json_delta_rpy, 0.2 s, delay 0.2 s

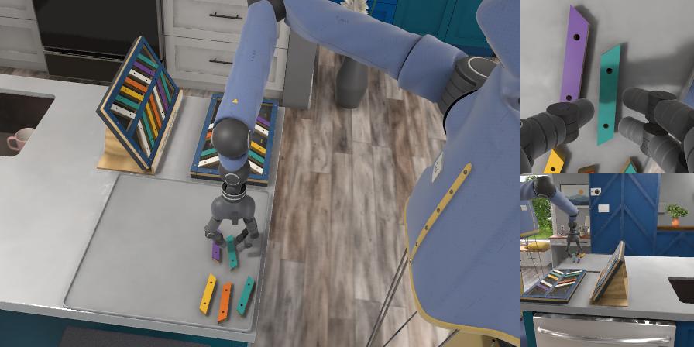R 596 -111 979, 0 -1 -100, -97 -26 1, 23, tips 0 -24 176, 15 23 178, -15 22 178. Base. Camera 483 885 2149, 4 -74 -67, -99 -11 6

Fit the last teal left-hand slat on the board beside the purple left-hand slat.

{"arm": {"position": {"x": -0.5, "y": 0.0, "z": -12.0}, "grip": 0.16}}
